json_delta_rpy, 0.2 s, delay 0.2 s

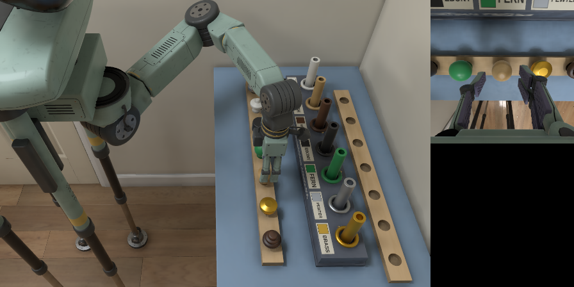R 621 -66 98, 0 0 -100, 0 -100 0, 61. Base. Camera 475 -631 901, 1 62 -78, 100 -1 0

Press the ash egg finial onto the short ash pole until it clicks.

{"arm": {"position": {"x": -0.3, "y": -0.3, "z": -16.5}}}
